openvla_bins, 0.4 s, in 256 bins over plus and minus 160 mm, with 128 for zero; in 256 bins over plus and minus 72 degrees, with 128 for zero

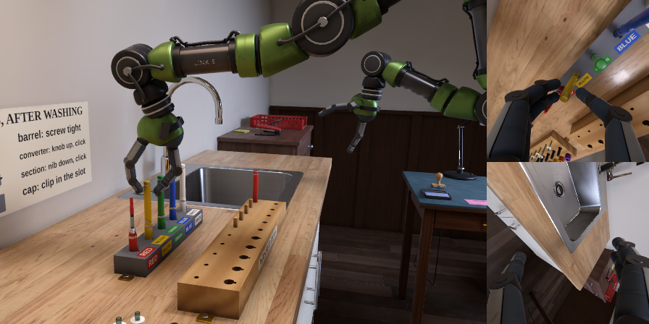R 300 -101 1348, -58 58 57, -53 -80 28, 126, tips 0 -75 146, 12 74 147, -12 74 147. L -190 48 842, -24 96 11, 90 17 40, 23, tips 0 21 145, 12 -19 146, -12 -20 146. Base. Camera 365, 2 -98 -20

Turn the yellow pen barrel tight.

128 128 128 128 128 128 255 128 128 128 128 128 128 128 128 128 125 128 129 134 41 107 47 128 128 128 128 128 128 128 128 128 128 128 128
